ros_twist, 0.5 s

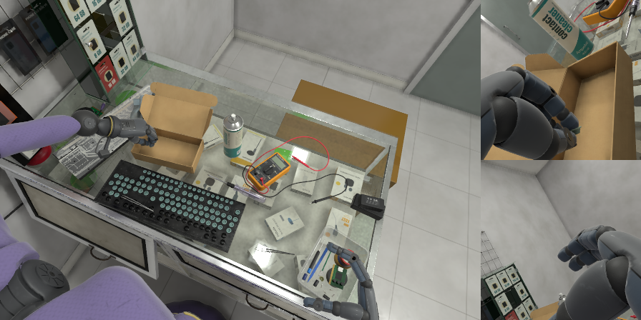R 444 -89 328, -24 96 -12, 89 27 37, 83, tips 17 -11 104, 26 92 107, 7 92 107. L 457 522 78, 22 -2 -97, -89 41 -21, 0, tips 17 -33 106, 26 -45 107, 7 -45 107. Camera 277 -20 855, 38 32 -87, 70 -72 4

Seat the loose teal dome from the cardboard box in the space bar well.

right_twist: {linear: {x: 0.001, y: 0.000, z: 0.000}, angular: {x: 0.00, y: 0.00, z: 0.00}}
right_gripper: {position: 0.083}
right_thumb: {thumb_x: 0.000, thumb_y: 0.000, thumb_z: 0.000}
right_index: {index_x: 0.000, index_y: 0.000, index_z: 0.000}
right_middle: {middle_x: 0.000, middle_y: 0.000, middle_z: 0.000}
left_twist: {linear: {x: -0.011, y: -0.030, z: 0.004}, angular: {x: -0.04, y: -0.02, z: -0.07}}
left_gripper: {position: 0.000}
left_thumb: {thumb_x: 0.000, thumb_y: 0.000, thumb_z: 0.000}
left_index: {index_x: 0.000, index_y: 0.000, index_z: 0.000}
left_middle: {middle_x: 0.000, middle_y: 0.000, middle_z: 0.000}
